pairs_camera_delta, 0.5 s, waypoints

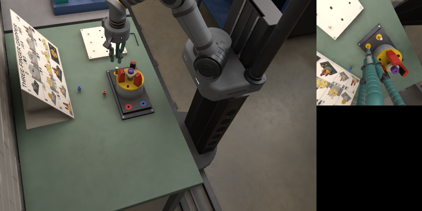R -183 -206 1327, -13 55 82, 92 -23 31, 21. Base. Camera 1138, 12 -56 -82

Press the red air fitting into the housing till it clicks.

position x=-33 y=+55 z=-88 rotation rx=-0.4 ry=+0.1 rz=-0.7 grip=+12 | base forward=+0 left=+0 turn_left=+0.0
